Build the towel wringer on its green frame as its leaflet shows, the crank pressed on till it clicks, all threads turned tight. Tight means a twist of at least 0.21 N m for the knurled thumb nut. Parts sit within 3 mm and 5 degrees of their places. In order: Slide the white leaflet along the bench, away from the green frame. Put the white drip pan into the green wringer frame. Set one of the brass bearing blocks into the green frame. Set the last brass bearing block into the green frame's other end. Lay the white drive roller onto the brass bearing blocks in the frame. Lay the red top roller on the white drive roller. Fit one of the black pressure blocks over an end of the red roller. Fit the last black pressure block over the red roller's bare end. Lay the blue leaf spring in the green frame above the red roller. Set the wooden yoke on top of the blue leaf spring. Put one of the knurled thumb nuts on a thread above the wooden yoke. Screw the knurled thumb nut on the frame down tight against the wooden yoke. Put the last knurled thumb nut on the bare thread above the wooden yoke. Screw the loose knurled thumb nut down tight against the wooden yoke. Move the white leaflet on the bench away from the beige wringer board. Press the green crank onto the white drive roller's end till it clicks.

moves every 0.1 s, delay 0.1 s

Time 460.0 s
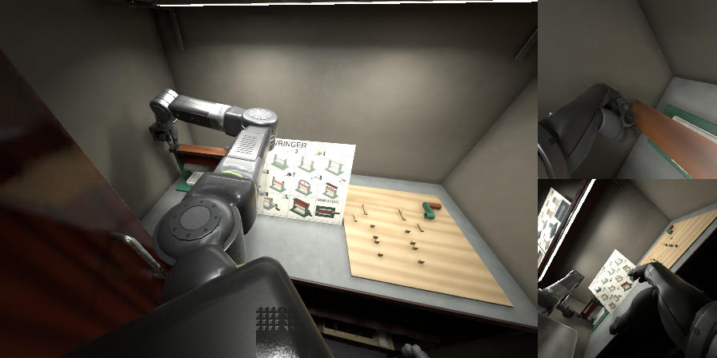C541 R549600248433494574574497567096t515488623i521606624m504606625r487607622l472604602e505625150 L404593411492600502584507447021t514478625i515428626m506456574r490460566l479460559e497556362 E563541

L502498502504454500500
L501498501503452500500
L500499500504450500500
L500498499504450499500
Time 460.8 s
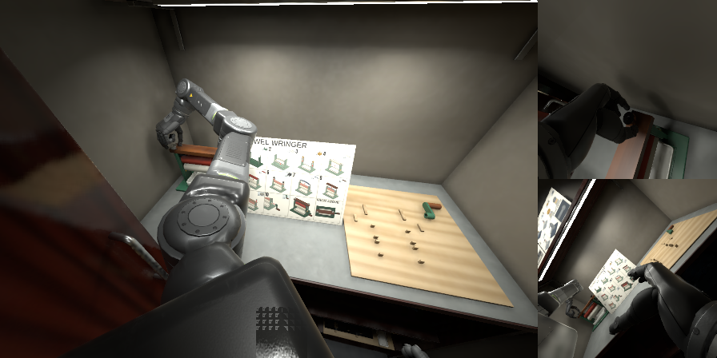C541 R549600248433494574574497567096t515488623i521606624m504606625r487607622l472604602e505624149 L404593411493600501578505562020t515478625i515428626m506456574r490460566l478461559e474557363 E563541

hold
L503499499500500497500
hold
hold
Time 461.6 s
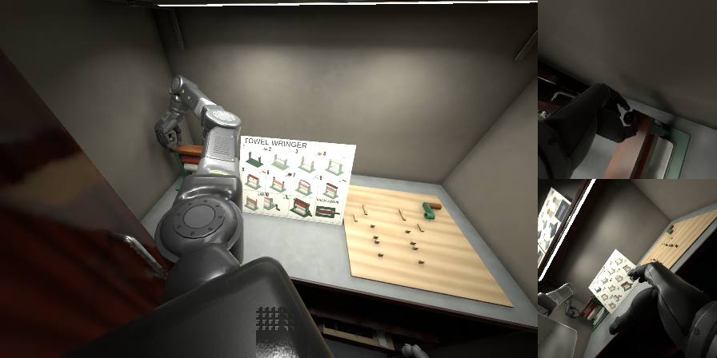C541 R549600248433494574574497567096t515488623i521606624m504606625r487607622l472604602e505625149 L404593412500600500577500564015t515474625i516432626m506456574r490460566l478461559e470555363 E563541

Lt500500499i500506500
Lt500498499i500502499
Lt501491498i501508498m500500499r500500499l501500499
Lt501483496i501513496m500500497r500500497l501500497
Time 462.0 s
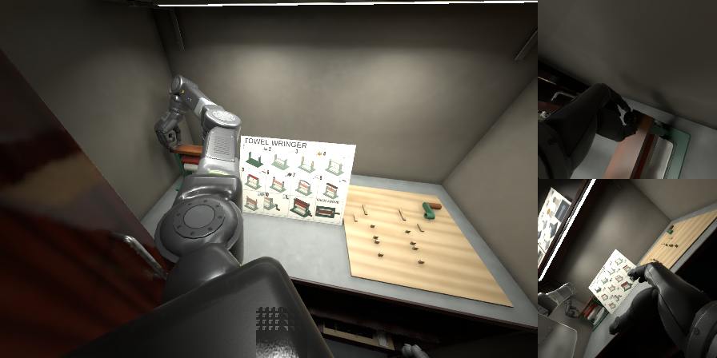C541 R549600248433494574574497567096t515488623i521606624m504606625r487607622l472604602e505625149 L404593411500600500577500564013t515474625i516435626m506456574r490460566l478461559e470555363 E563541

Lt502480494i502517494
Lm500500497r500500497
Lt502481494i503517494m500500497r500500497l501500498
Lm500500497l501499498
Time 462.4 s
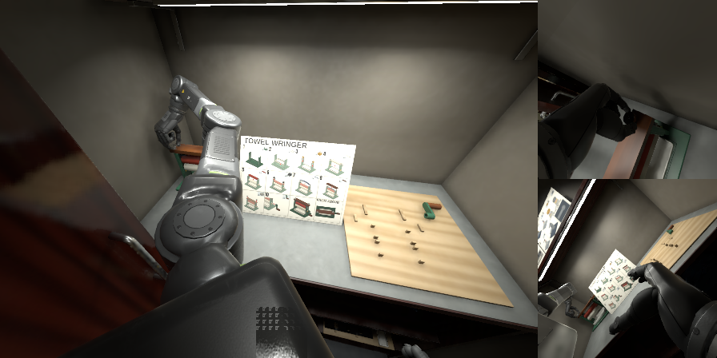C541 R550600248433494574574497567096t515488623i521606624m504606625r487607622l472604602e505625149 L404593412500600500577500564011t515472624i515436625m506456570r490460562l479460556e470555363 E563541

Lm500500497r500500497l500499498
Lm500500497r500500497l500500498
hold
Lm500500497r500499497l500499498
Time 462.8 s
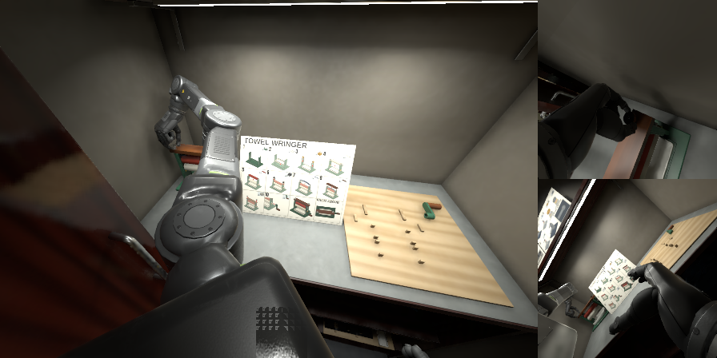C541 R550600248433494574574497567096t515488623i521606624m504606625r487607622l472604602e505625149 L404593412500600500577500564011t515472624i515436625m506456566r490460559l479460553e470555363 E563541

hold
Lm500500497l500499498
hold
L502497498m500499498r500499499
hold
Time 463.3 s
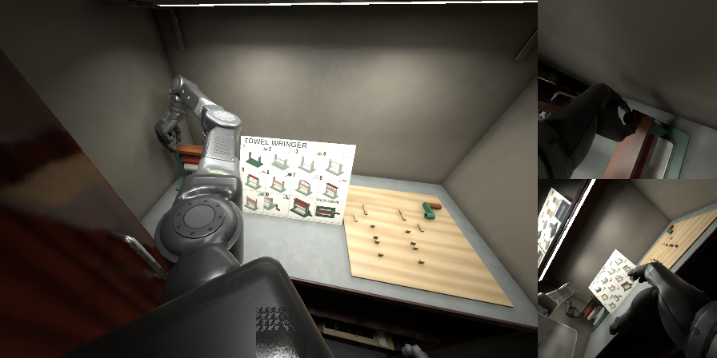C541 R550600248433494574574497567096t515488623i521606624m504606625r487607622l472604602e505625149 L404593411500600500577500564011t515472624i515436625m506456563r490459557l478459551e470555363 E563541

hold
L502497499500513500500r499499499l500499500
L502497499500525500500
L502498498500532501500e542507501
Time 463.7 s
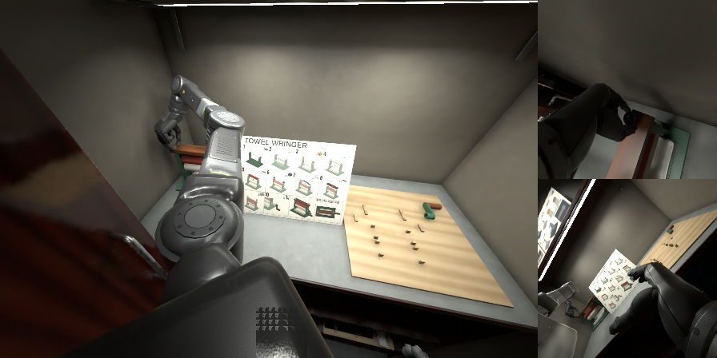C541 R550600248433494574574497567096t515488623i521606624m504606625r487607622l472604602e505625149 L405593411501600500586499550011t516472624i515436625m506455562r490458556l478458551e477557363 E563541

L502498499500532501500
L501497499500533501500t498481495r500499500
L501498499500534501500
L501498499500533501500
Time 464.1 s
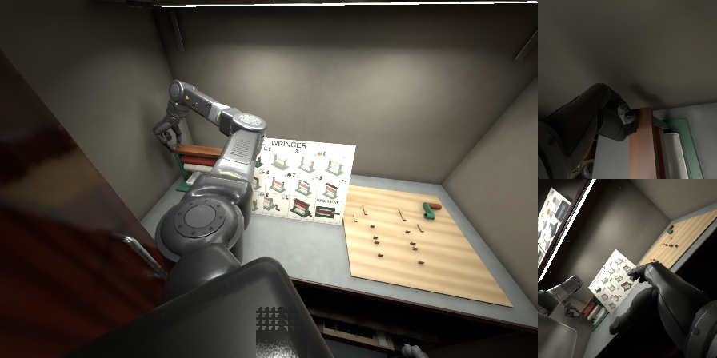C541 R549600248433494574574497567096t515488623i521606624m504606625r487607622l472604602e505624149 L404594411500600500600500508011t518472625i515436625m506455562r490457556l478458551e490557363 E563541

L501498499500531500500
L501498499500520500500t495482494
L501498499500509501500
Lt492482494i503518494
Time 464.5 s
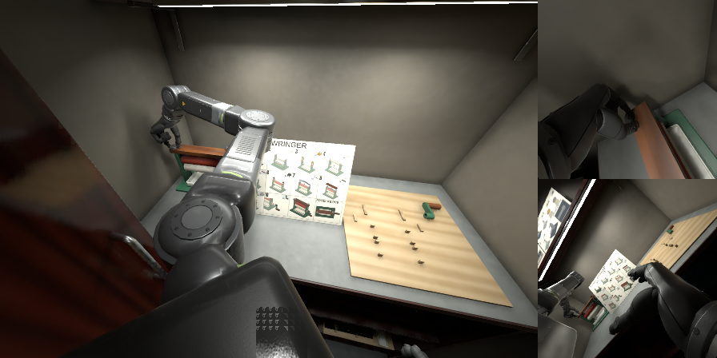C541 R549600248433494574574497567096t515488623i521606624m504606625r487607622l472604602e505624149 L404594411500600500598500480011t520471625i515436625m506455562r490457556l478458551e493555363 E563541

hold
hold
Lt496491498i502509498
Lt501500500i500501500
Lt500501500i500499500
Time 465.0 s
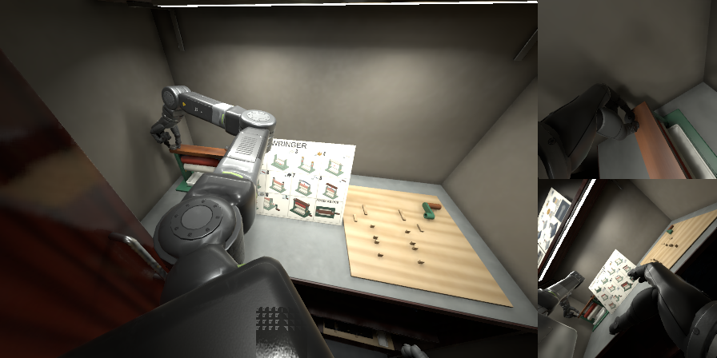C541 R549600248433494574574497567096t515488623i521606624m504606625r487607622l472604602e505624149 L404594411500600500598500479012t521472625i515435625m506455562r490457556l478458551e494555362 E563541

Lt500501500i500498500
Lt499501500i500498500
Lt499502500i500497500
Lt496505499i500496500m500501504r500502503l501502502
Lt495505499m500502507r500503504l500501502
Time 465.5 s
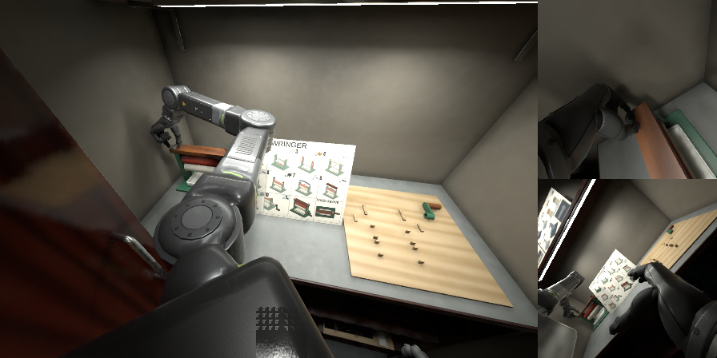C541 R549600248433494574574497567096t515488623i521606624m504606625r487607622l472604602e505624149 L404593411500600500598500479017t521475625i515432625m506455562r490457556l478458551e494555363 E563541

Lt496502499m500501508r500502507l500501504
Lt497500500i500499500m500501507l500501503
Lm500500505r500500504l501503504
Lm500500502l501502503
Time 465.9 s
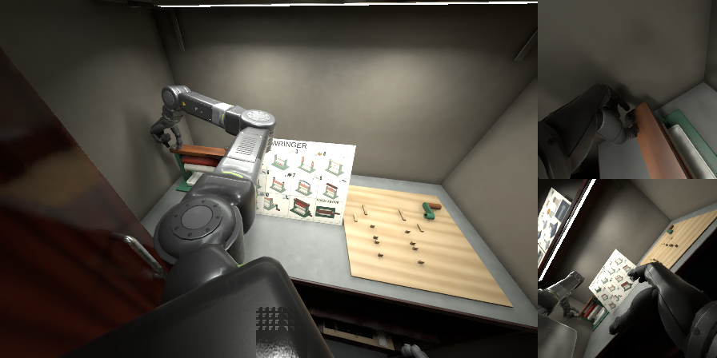C541 R549600248433494574574497567096t515488623i521606624m504606625r487607622l472604602e505625150 L404593411500600500598500479020t516478624i515429625m506457572r490460563l478460555e494555363 E563541

Lm500499502r500500502l501500504
Lr500500502l501500502
hold
Ll500500501
hold
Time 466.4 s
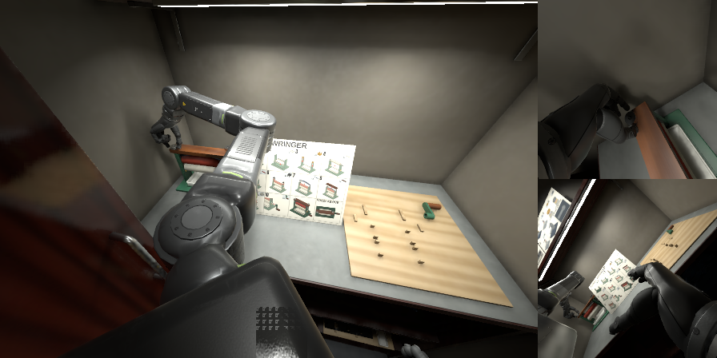C541 R549600248433494574574497567096t515488623i521606624m504606625r487607622l472604602e505625150 L404593411500600500598500479021t515478624i515429625m506456574r490460566l479461560e494555363 E563541

hold
hold
hold
L502499501
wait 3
L501498499500483500500
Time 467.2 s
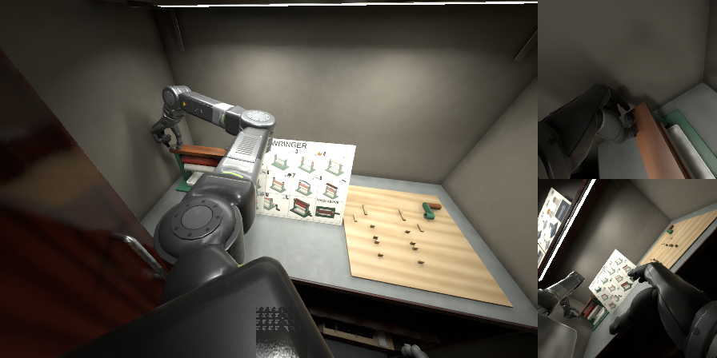C541 R549600248433494574574497567096t515488623i521606624m504606625r487607622l472604602e505624150 L404594412500600500598500479021t515478624i515429625m506456574r490460566l479461560e494555363 E563541

L501498499500466499500
L501498499500455500500
L501499499500457500500
L501499499500471501500
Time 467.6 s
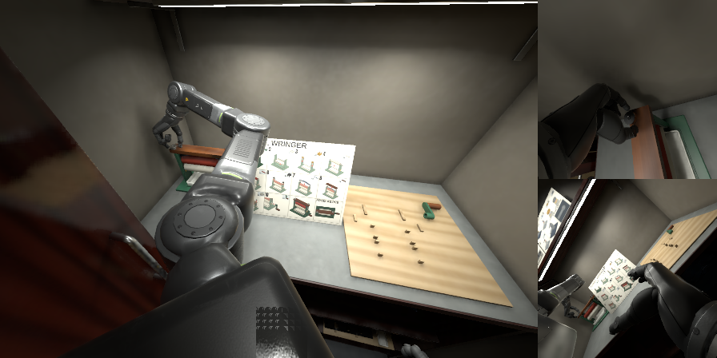C541 R549600248433494574574497567096t515488623i521606624m504606625r487607622l472604602e505625150 L405594412501600500597500523021t515478624i515429625m506456574r490460566l479461560e484558363 E563541

L501498498
hold
hold
hold
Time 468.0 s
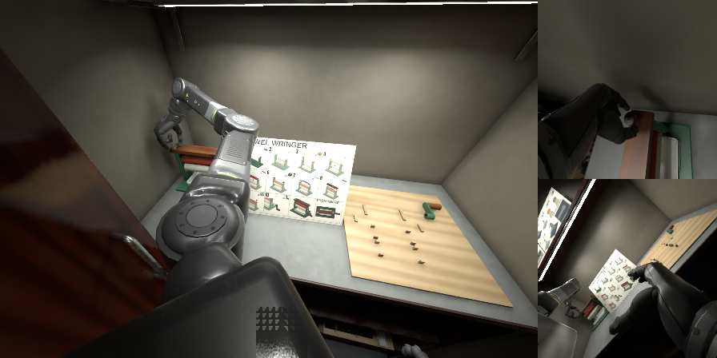C541 R550600248433494574574497567096t515488623i521606624m504606625r487607622l472604602e505624149 L405593411500600500592500540021t515478624i515429625m506456574r490460566l479461560e482558363 E563541

L501499500500500500500t500495500i500505500
hold
Lt500495500i500506500
Lt499500500i500506500
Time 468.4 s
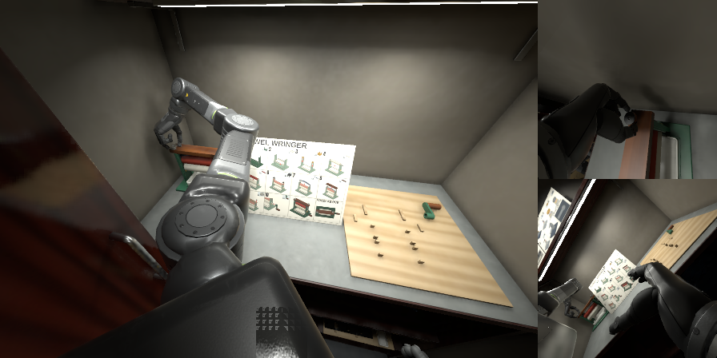C541 R549600248433494574574497567096t515488623i521606624m504606625r487607622l472604602e505624149 L404593411500600500592500540015t515475625i515433626m506456574r490460566l479461560e481558363 E563541

Li500506500
Lt500491498i501508498l500500499
Lt502473491i504523490m500500497r500500497l500500498
Lt505459482i508536481l501500497
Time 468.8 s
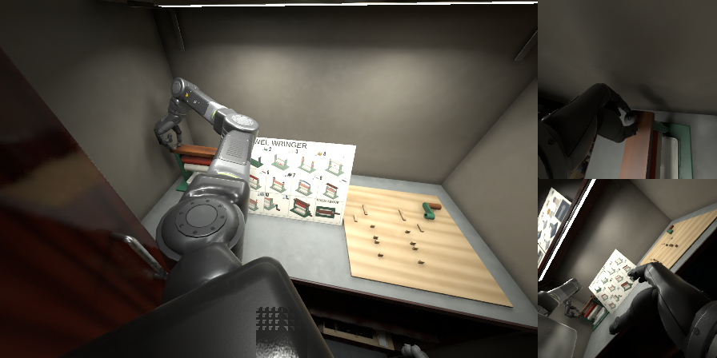C541 R549600248433494574574497567096t515488623i521606624m504606625r487607622l472604602e505624149 L404593411500600500592500540012t515474624i515436625m506456574r490460566l478461559e482558363 E563541

Lt505457479i508539478m500500497r500500497
Lt505457479m500500497r500500497l501499497
Li508539478m500500497r500500497
L502498498t505459480m500500497r500500497l500500498
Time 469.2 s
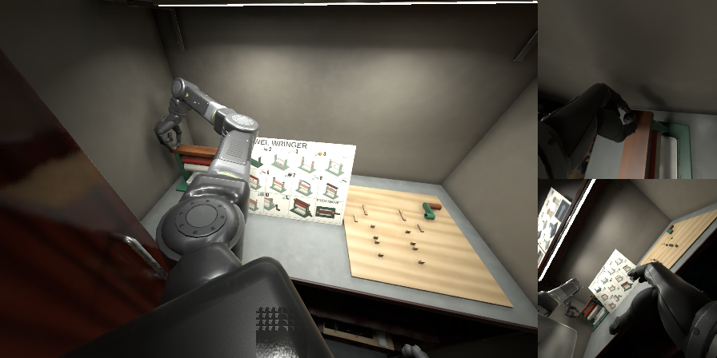C541 R550600248433494574574497567096t515488623i521606624m504606625r487607622l472604602e505624149 L404594411500600500592500539010t515471624i516437625m507456569r490460561l479460555e482558363 E563541

L502498498500504500500m500500497r500500497l500500498
L502498498500512500500
L502498499500519500500m500500497r500499497l500499498e516497500
L502498498500522500500
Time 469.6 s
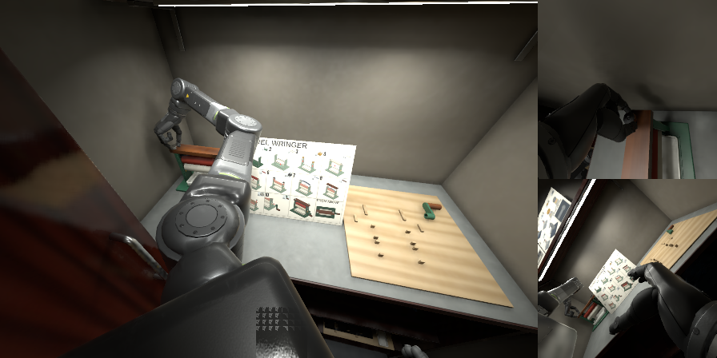C541 R550600248433494574574497567096t515488623i521606624m504606625r487607622l472604602e505624149 L405594412500600500596500527009t517471624i516437625m507456566r490460559l479460553e486558363 E563541

L502498498500520500500m500500497l500499498
L501498498500515501500
L501498499500511501500t499460480m500499498r500499499l500499499
L501498499500509500500
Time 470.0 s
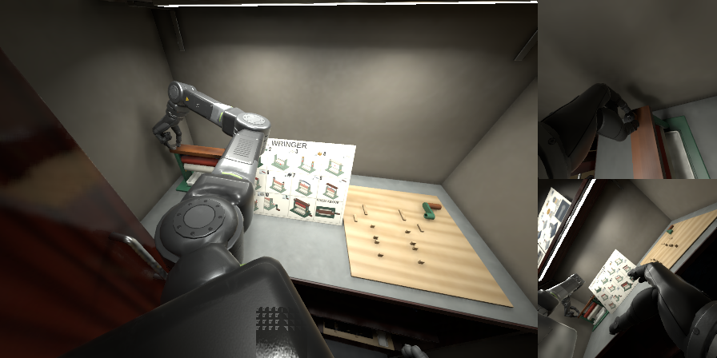C541 R549600248433494574574497567096t515488623i521606624m504606625r487607622l472604602e505624149 L404593411500600500600500505009t522470624i515437625m507456563r490459557l478459551e491557363 E563541

L501498499500507500500
Lt496461480i508540477r500498499
hold
hold
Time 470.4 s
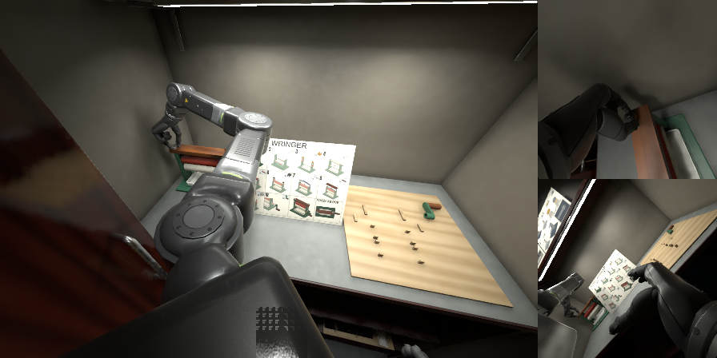C541 R549600248433494574574497567096t515488623i521606624m504606625r487607622l472604602e505624149 L404594411500600500600500499009t522469624i515437625m507455563r490457556l478458551e491556363 E563541

L501498499500504500500
L501498498500508500500t494461480
L501498498500511500500
L501498498500511500500
L501498498500510500500
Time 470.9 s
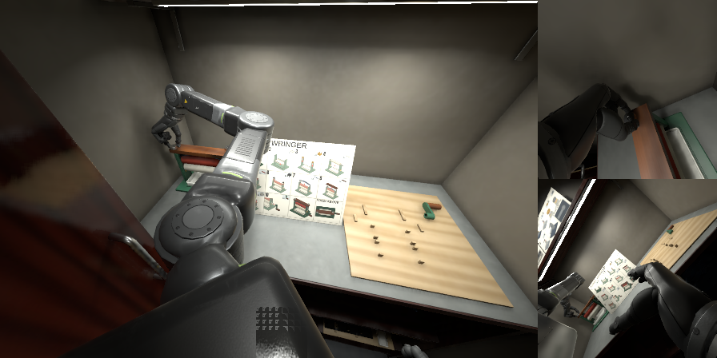C541 R549600248433494574574497567096t515488623i521606624m504606625r487607622l472604602e505624149 L404594411500600500599500489009t522469624i515437625m507455563r490457556l478458551e493555362 E563541

L501498498500510500500
L501498498500511500500t492461480i508541476
L501498498500511500500
hold
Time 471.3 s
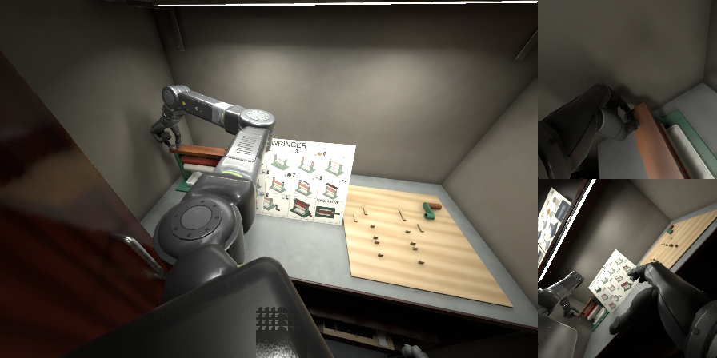C541 R549600248433494574574497567096t515488623i521606624m504606625r487607622l472604602e505624149 L404594412500600500597500476009t522469624i515437625m507455563r490457556l478458551e494554362 E563541

hold
hold
L501498499500500500500t491461480i508541475
hold
hold
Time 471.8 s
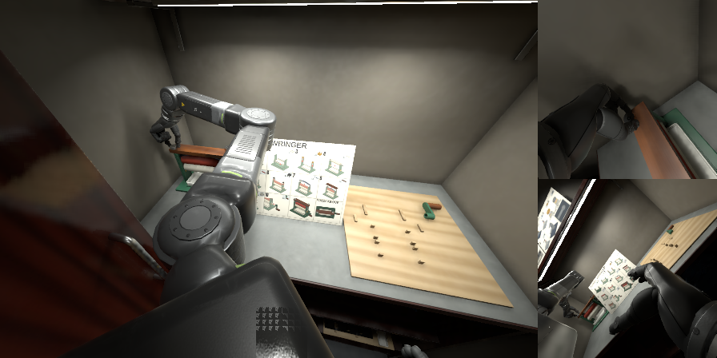C541 R549600248433494574574497567096t515488623i521606624m504606625r487607622l472604602e505624149 L405594412500600500596500473009t521469624i515437625m507455563r490457556l478458551e494554362 E563541

hold
L501498498t495464483i507538479
Lt495483494i504519493
Lt500501500i500499500
hold
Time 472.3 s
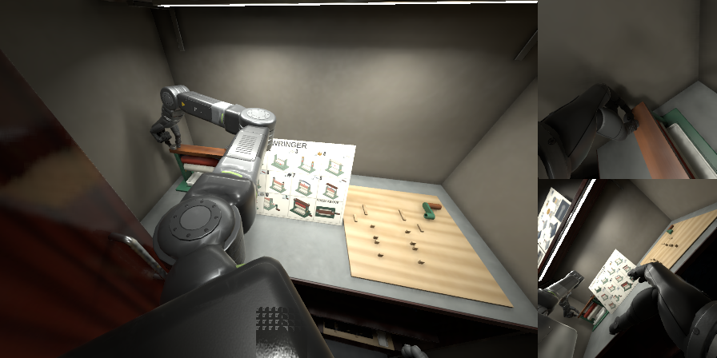C541 R549600248433494574574497567096t515488623i521606624m504606625r487607622l472604602e505624149 L404593412500600500596500474010t522471624i516437625m507455563r490457556l478458551e494554362 E563541

Lt499501500i499498500
Lt498501500i500499500
Lt498503500i500497500
Lt495510500i500491500m500501505r500502504l501502502
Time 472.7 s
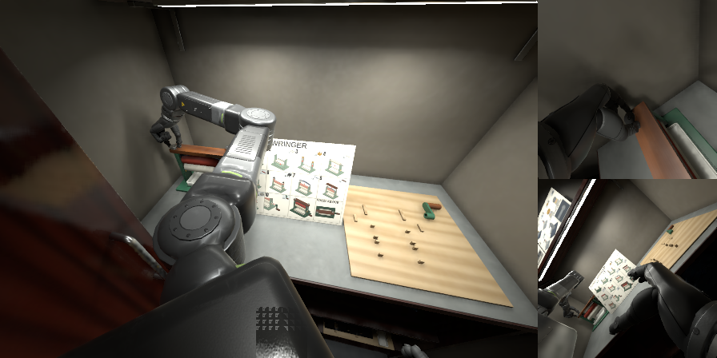C541 R549600248433494574574497567096t515488623i521606624m504606625r487607622l472604602e505624149 L404593412500600500596500473015t522474624i515433625m507455563r490457556l478458551e494553362 E563541

Lt493510500m500501506l501502505
Lt495506500i500495500m500500506r500502507l500501504
Lt497501500m499500506r500500504l500501503
L502489500500501500500m499500505r500500504l500500502
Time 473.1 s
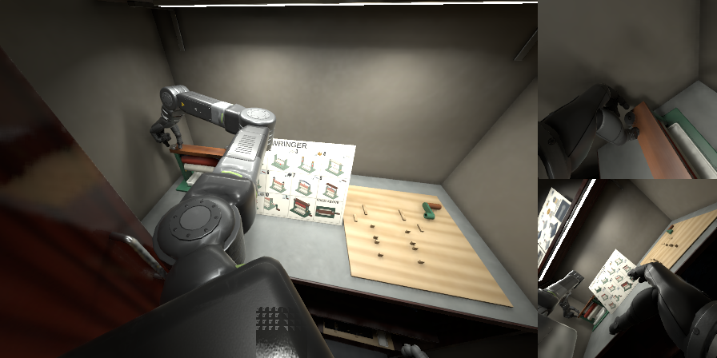C541 R549600248433494574574497567096t515488623i521606624m504606625r487607622l472604602e505625150 L404593412500600500596500473026t516482624i515426625m507456570r490459562l478460556e494553363 E563541

L502475499m500501504
L501467498t500499500m500500502l500500502
L501469498r500500502
L501479499m500500501l500500502
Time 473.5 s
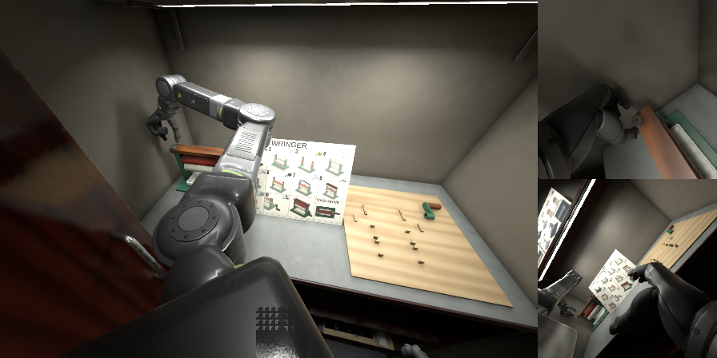C541 R549600248433494574574497567096t515488623i521606624m504606625r487607622l472604602e505625150 L404583411500600500596500472025t515481624i515426625m506456574r490459565l478461558e493550363 E563541

Lr500501501
L501497500r500501501l501500501
hold
L502498499
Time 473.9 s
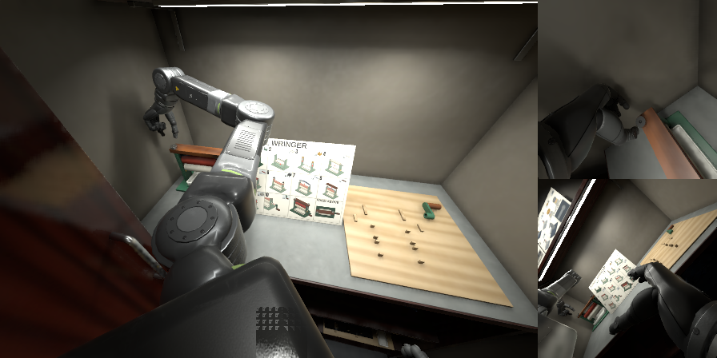C541 R549600248433494574574497567096t515488623i521606624m504606625r487607622l472604602e505625150 L404581412500600500596499472025t515481624i515426625m506457574r490460566l479461559e492549363 E563541

hold
hold
L515492497
L529485494500501500500
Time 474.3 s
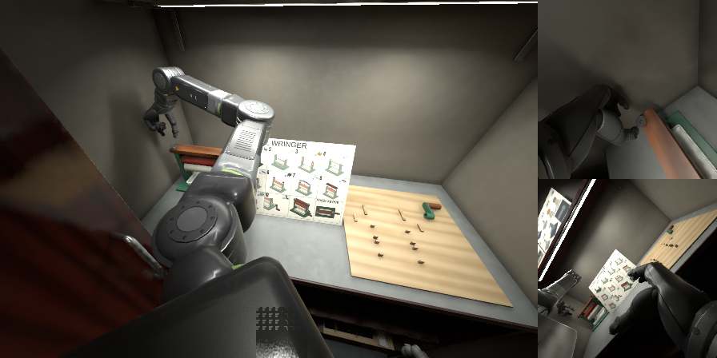C541 R549600248433494574574497567096t515488623i521606624m504606625r487607622l472604602e505625150 L406580411501600500596499472025t515481624i515426625m506457574r490460566l479461559e494549362 E563541

L541479492500505500500
L542479491500510500500
L532484493499515500500e524485492
L519491495499518499500e514485494
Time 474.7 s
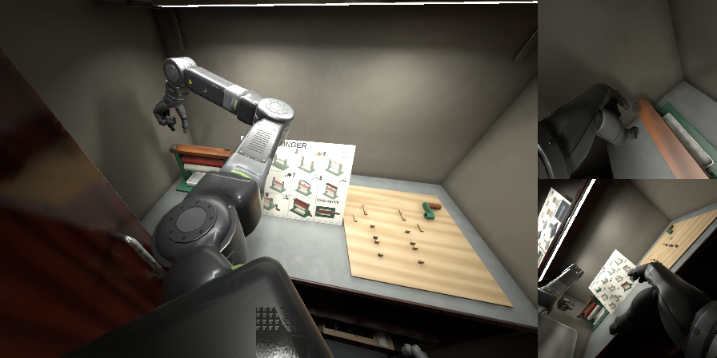C541 R549600248433494574574497567096t515488623i521606624m504606625r487607622l472604602e504625150 L420573408500600500592500461025t515481624i515426625m506457574r490460566l479461559e506546359 E563541

L510496496499519499500e506484496
L508496496499520499500
L510496497499520499500
L511495497499520500500
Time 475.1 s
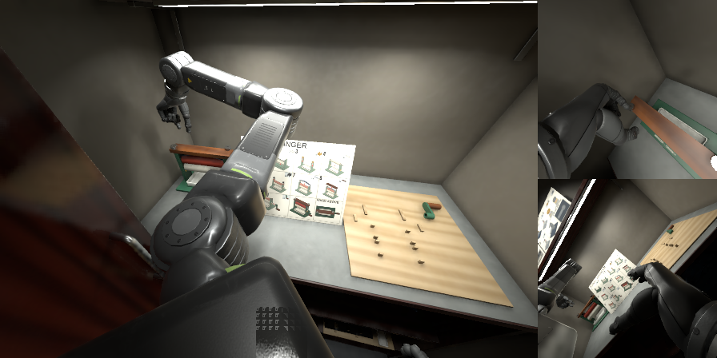C541 R549600248433494574574497567096t515488623i521606624m504606625r487607622l472604602e505624150 L424572407502600498578498438025t515481624i515426625m506457574r490460566l479461559e509540357 E563541

L511496496499520500500
L510496496499520499500
L510496497499520499500
L509496497499520499500
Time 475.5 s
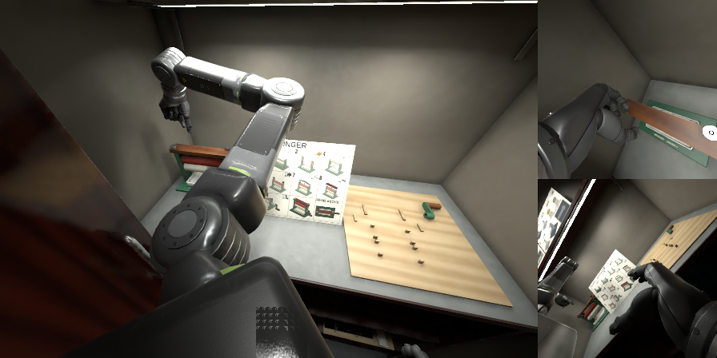C541 R549600248433494574574497567096t515488623i521606624m504606625r487607622l472604602e505625150 L427571406501600496558496419025t515481624i515426625m506457574r490460566l479461559e508534356 E563541

L510496497498520499500
L510496496499520499500
L510496496499521500500
L510496496499520499500
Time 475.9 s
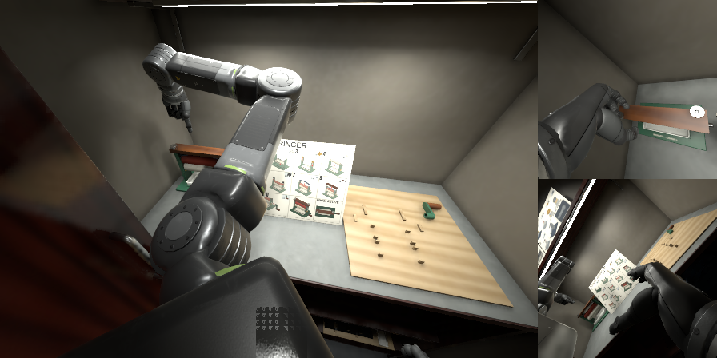C541 R549600248433494574574497567096t515488623i521606624m504606625r487607622l472604602e505625150 L430569404501600494533494406025t515481624i515426625m506457574r490460566l479461559e506530356 E563541

L510495497499520499500
L510496497499519499500
L508497497499516499500
L507497498499512499500
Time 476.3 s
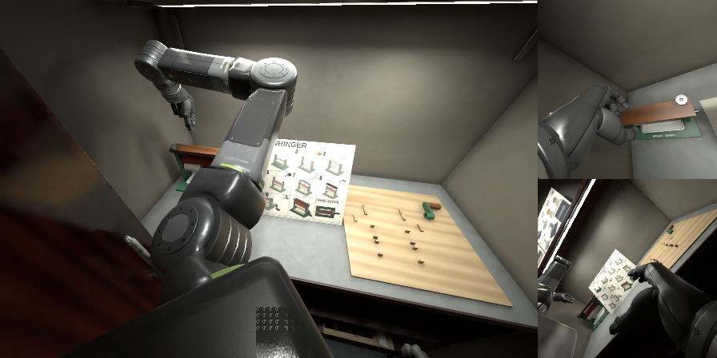C541 R549600248433494574574497567096t515488623i521606624m504606625r487607622l472604602e505625150 L434568403500600492508492401025t515481624i515426625m506457574r490460566l479461559e504526355 E563541

hold
L503498499
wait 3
Lt500501501i500499501m500500501
Lt500507502i501491502m499499512
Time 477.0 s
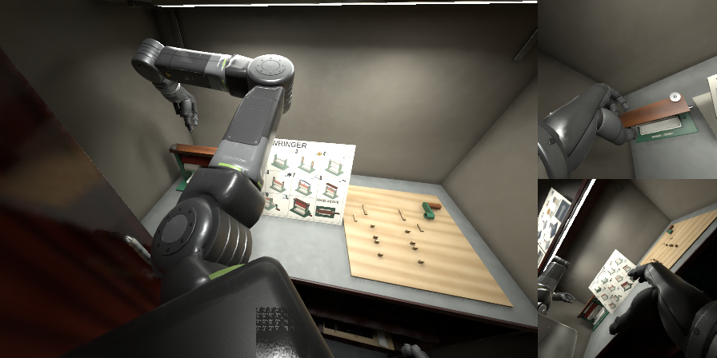C541 R549600248433494574574497567096t515488623i521606624m504606625r487607622l472604602e505625150 L434568403500600492503492400025t515481624i515425625m506457574r490460566l479461559e503525355 E563541

Lt500518501i501480501m498487533
Lt500526499i504478500m499457547
Lt500524497i506479497m499443537
Li507487497m502456516
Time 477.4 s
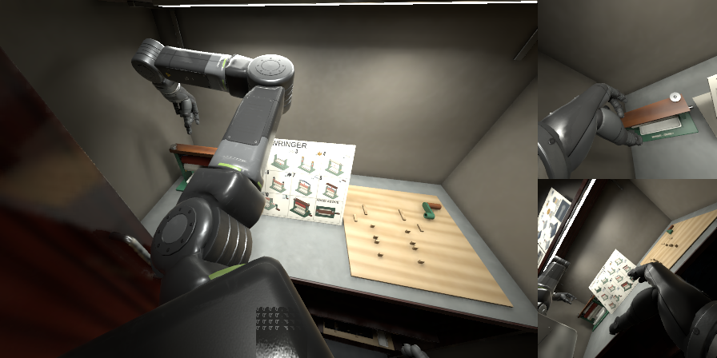C541 R549600248433494574574497567096t515488623i521606624m504606625r487607622l472604602e505625150 L434568403500600492503492400081t515506625i519401626m504420623r490460566l479461559e503525355 E563541

Lm502474502
hold
Lm500494500
Lm500498500 B503498498
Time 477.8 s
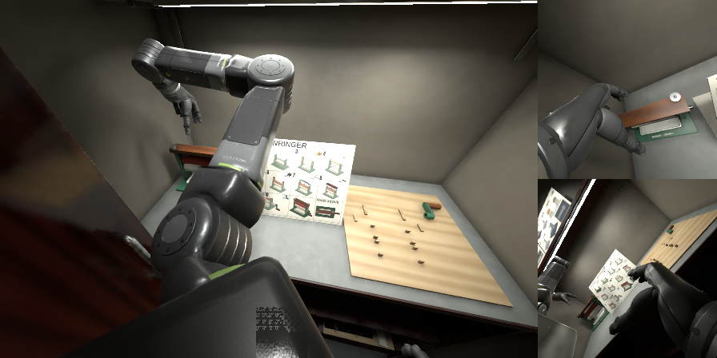C541 R549600248433494574574497567096t515488623i521606624m504606625r487607622l472604602e505625150 L434568403500600492503492400096t515512623i524394624m506395625r490460566l479461559e503525355 E563541

B511493494
B522486487
B534478480
B543471474
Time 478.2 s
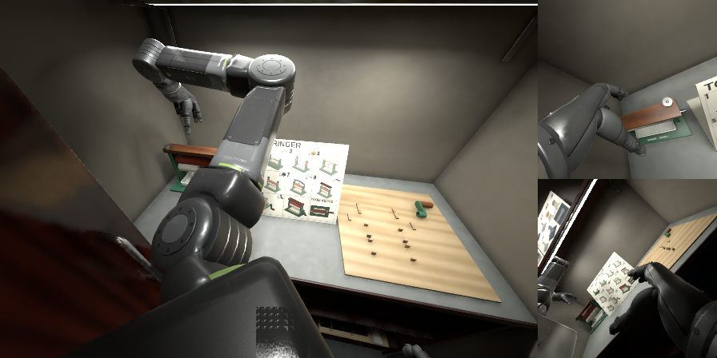C541 R551600248433494574574497567096t515488623i521606624m504606625r487607622l472604602e508625150 L436568403501600492503492400096t515512623i524394624m506394625r490460566l479461559e507525355 E563541

B550466471
B554464469
B555463468
B551465469
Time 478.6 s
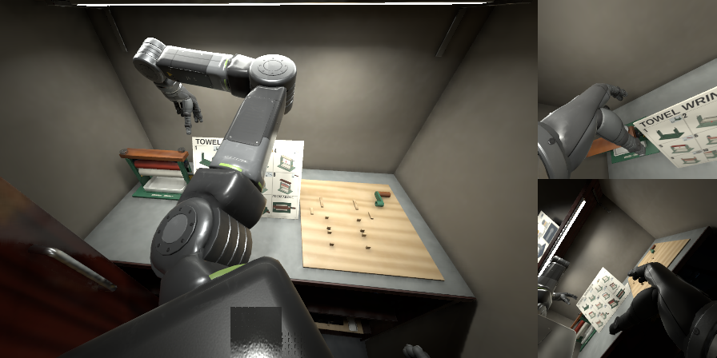C541 R549600248433494574574497567096t515488623i521606624m504606625r487607622l472604602e504625149 L434568403500600492503492400096t515512623i524394624m506394625r490460566l479461559e502525355 E563541

B547468472
B539475477
B529481483
B517489490
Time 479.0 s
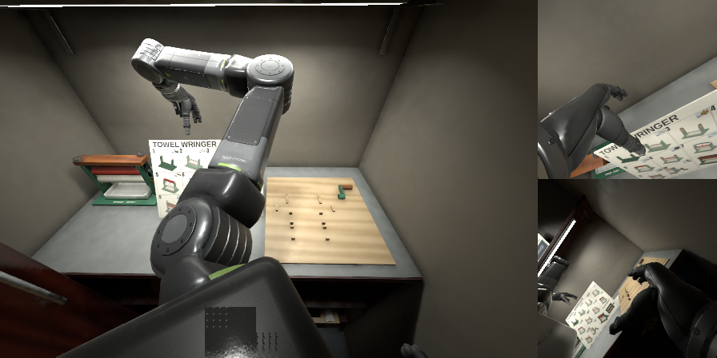C541 R548601248433494574574497567096t515488623i521606624m504606625r487607622l472604602e502625150 L434568403500600492503492400096t515512623i524394624m506394625r490460566l479461559e500525356 E563541

hold
hold
hold
hold
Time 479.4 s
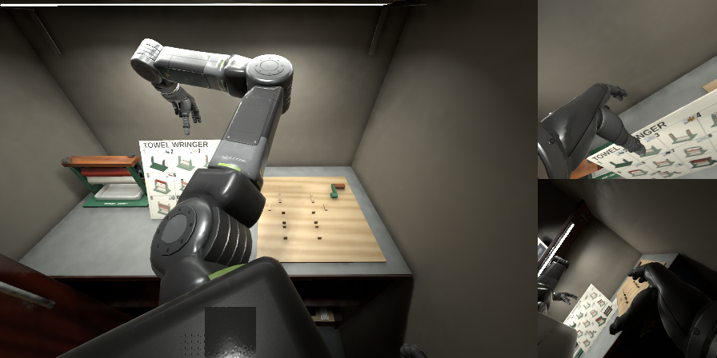C541 R549600248432494574574497567096t515488623i521606624m504606625r487607622l472604602e505624150 L434568403501600492503492400096t515512623i524394624m506394625r490460566l479461559e503525356 E563541

L506497499500501501500
L507497499
hold
hold
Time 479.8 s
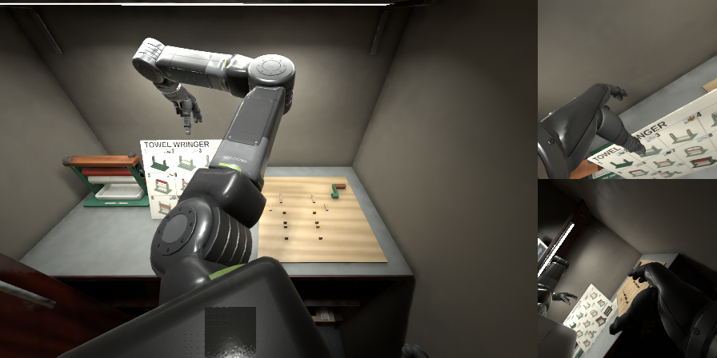C541 R549600248433494574574497567096t515488623i521606624m504606625r487607622l472604602e504625150 L434568403500600492502492400096t515512623i524394624m506394625r490460566l479461559e503525355 E563541

hold
L502501499495500500500t500496501i500509501m500504500
L505504499489500500500t500490501i500514501m500510500
L506507498483500500500t500489501i500515501m500512500
